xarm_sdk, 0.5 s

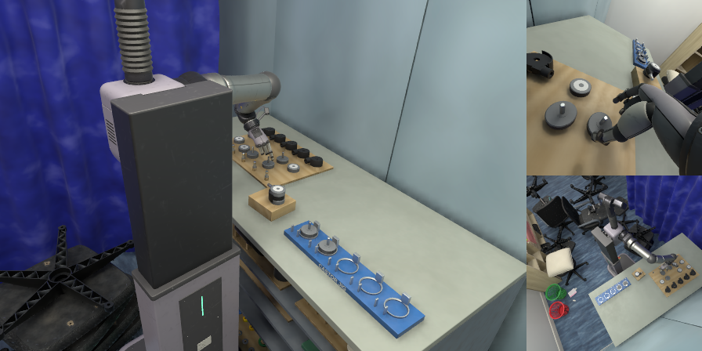R 203 -566 68, -14 -34 -93, -92 39 0, 42, tips 13 2 105, 12 76 105, 5 37 62, -8 34 55. Base. Camera -776 369 763, 63 -59 -51, -66 -75 4
arm.set_servo_cartesian([203.2, -565.8, 68.0, 180.0, -21.9, -112.7])
arm.set_gripper_position(443)
arm.move_thumb(12.8, 1.9, 104.7)
arm.move_index(12.2, 76.3, 105.5)
arm.move_middle(5.5, 36.7, 62.1)
arm.move_ring(-8.2, 33.5, 55.2)
base.move(0.0, 0.0, 0.0)

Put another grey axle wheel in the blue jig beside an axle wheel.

arm.set_servo_cartesian([203.6, -565.8, 26.7, 180.0, -22.0, -112.7])
arm.set_gripper_position(378)
arm.move_thumb(12.8, 7.6, 104.7)
arm.move_index(12.9, 70.6, 105.5)
arm.move_middle(5.5, 36.3, 61.4)
arm.move_ring(-8.2, 33.5, 55.3)
base.move(-0.1, 0.1, 0.0)
